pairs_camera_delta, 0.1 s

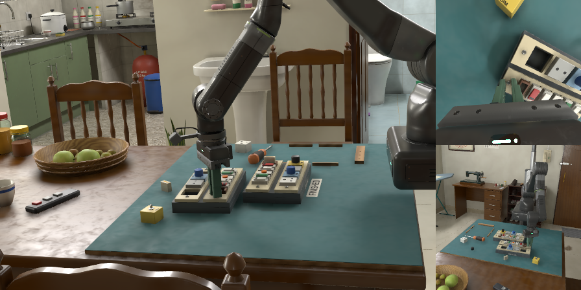R -6 112 1529, 7 96 26, -32 -23 92, 12. Base. Camera 573, -7 -96 -26

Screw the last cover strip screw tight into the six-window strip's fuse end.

position x=+0 y=+0 z=+0 rotation rx=-1.9 ry=-26.9 rz=-7.4 | base forward=+0 left=+0 turn_left=+0.0
